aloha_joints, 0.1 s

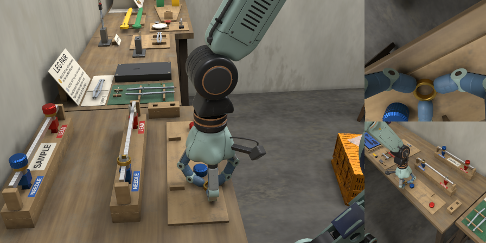R joints 3 29 110 1 31 -21, 439 -23 4, 0 0 -100, 95 31 0, 23, tips 0 -20 131, 17 10 131, -17 10 131. Torso joints 218. Camera 617 491 477, -21 -84 -50, -97 26 -3
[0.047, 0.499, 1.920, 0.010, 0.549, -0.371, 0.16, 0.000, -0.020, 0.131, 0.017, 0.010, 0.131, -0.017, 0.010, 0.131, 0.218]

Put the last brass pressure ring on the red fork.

[0.048, 0.491, 1.922, 0.011, 0.553, -0.371, 0.06, 0.000, -0.019, 0.131, 0.014, 0.008, 0.130, -0.014, 0.008, 0.130, 0.218]
